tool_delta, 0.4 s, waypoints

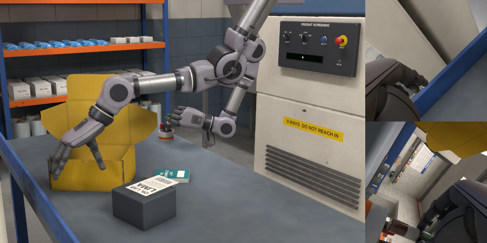R -54 410 1617, -77 -8 64, -59 -29 -75, 3, tips 15 33 124, 21 58 125, 5 44 63, -12 43 56, -28 40 51. L -266 391 1018, 0 100 0, 94 0 34, 96, tips 15 12 123, 26 -105 124, 5 -106 125, -16 -106 122, -40 -102 103. Base. Camera 505, 0 26 97, 100 1 0

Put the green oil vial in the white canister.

R502499502499500496497t503514496i499487495m500500500r500500500l500500500 L500500500 B500500500
